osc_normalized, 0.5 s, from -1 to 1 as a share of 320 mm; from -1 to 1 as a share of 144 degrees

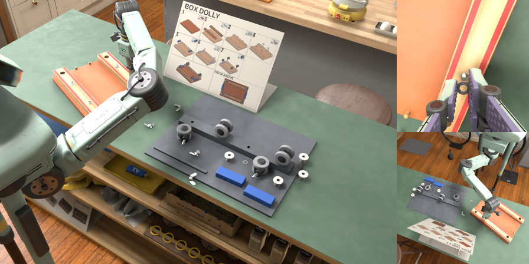R 749 197 981, 0 0 -100, 99 14 0, 12. Base. Camera -69 -778 1894, 56 45 -69, 65 -76 2

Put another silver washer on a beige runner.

[0.004, -0.005, -0.078, 0.000, 0.000, 0.000, 1.00, 0.000, 0.000, 0.000]
